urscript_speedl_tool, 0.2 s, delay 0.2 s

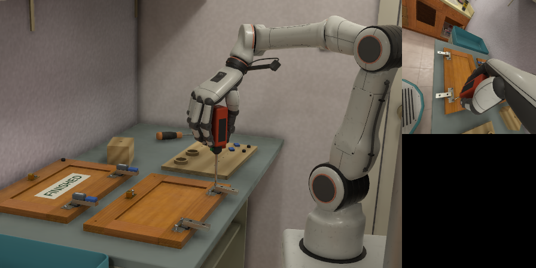R 57 423 1513, 2 100 1, -80 2 -60, 36, tips 22 38 177, 30 94 179, 6 95 178, -17 87 173, -40 90 155. Camera 1391, 1 26 96, 100 -3 0

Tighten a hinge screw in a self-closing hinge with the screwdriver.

speedl(in_tool([0.004, -0.003, 0.011, 0.00, 0.00, 0.00]), a=5)
rq_move(216)
set_thumb([0.000, 0.000, 0.000])
set_index([0.000, 0.000, 0.000])
set_middle([0.000, 0.000, 0.000])
set_ring([0.000, 0.000, 0.000])
set_little([0.000, 0.000, 0.000])
